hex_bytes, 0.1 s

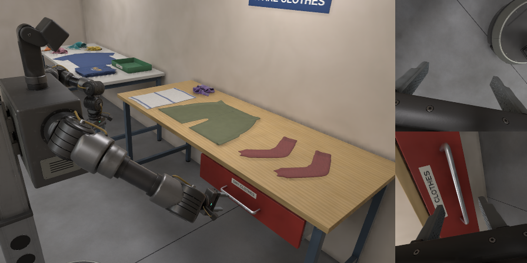R 152 880 1080, 71 44 55, -35 90 -27, 60. L -518 780 1462, 0 100 0, -33 0 -94, 110. Base. Camera 968, 2 44 90, 100 -4 0

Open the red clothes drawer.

8008008008067F97F4743800800800800800800000800800800
